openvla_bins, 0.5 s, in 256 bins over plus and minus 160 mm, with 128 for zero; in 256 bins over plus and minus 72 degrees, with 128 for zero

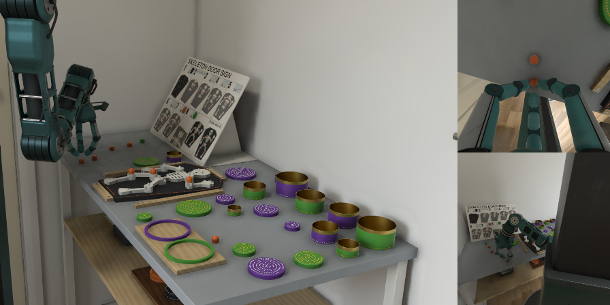R -437 -7 1791, -3 95 30, 32 30 -90, 19, tips 0 -18 152, 15 9 152, -15 9 152. Base. Camera 593, 4 -95 -30

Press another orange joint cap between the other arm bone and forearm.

128 132 129 128 128 128 34 128 128 128 128 128 128 128 128 128 128 128 128
